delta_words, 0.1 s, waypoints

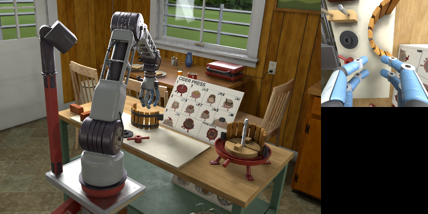R -33 595 1581, 0 100 0, 64 0 77, 28, tips 18 -22 147, 18 22 147, -18 22 146, -18 -22 147. Base. Camera 759, 2 36 93, 100 -4 0

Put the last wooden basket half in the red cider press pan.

R left 63 down 25 away 38 tipaway 0 open 1t500500500i500501500m500501500r500500500 B500500500
